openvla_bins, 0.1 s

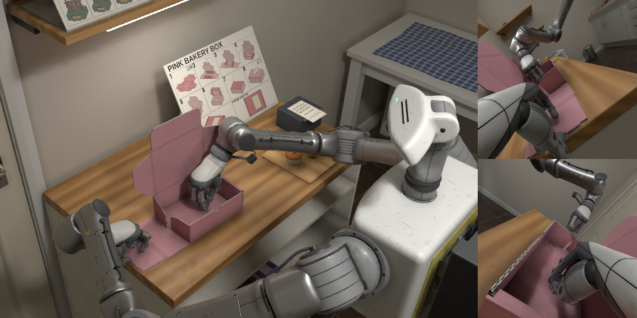R -99 132 1692, -9 81 59, -73 35 -59, 0, tips 18 48 131, 26 57 135, 6 49 132, -11 45 65. L -275 257 1542, 12 67 73, -70 58 -41, 16, tips 16 -27 123, 18 -71 123, 7 -47 80, -11 -43 71. Base. Camera 2040, 3 -78 -62

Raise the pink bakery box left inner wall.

128 128 128 128 128 128 0 128 128 128 128 128 128 128 128 128 128 128 128 128 125 126 134 131 124 4 128 128 128 128 128 128 128 128 128 128 128 128 128 128 128
